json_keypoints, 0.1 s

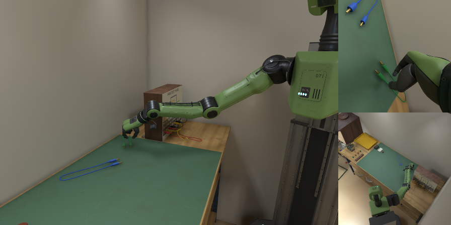R 584 -624 45, -15 -49 -86, 92 -38 5, 9, tips 15 30 124, 15 63 125, 6 43 75, -10 40 66. Base. Camera 981 323 478, -54 -79 -28, -83 56 1
{"arm": {"points": [601.9, -565.8, 147.8, 570.4, -618.7, 43.8, 597.0, -629.8, 45.4], "thumb": [15.2, 29.5, 124.1], "index": [15.3, 63.5, 125.1], "middle": [5.8, 43.4, 74.9], "ring": [-10.0, 40.0, 66.2]}, "base": [0.0, 0.0, 0.000]}

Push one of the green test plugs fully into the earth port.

{"arm": {"points": [603.1, -550.1, 133.0, 576.6, -604.0, 28.1, 603.8, -614.2, 30.5], "thumb": [15.2, 29.7, 124.1], "index": [15.0, 63.6, 125.1], "middle": [5.7, 43.3, 74.7], "ring": [-10.0, 40.0, 66.9]}}
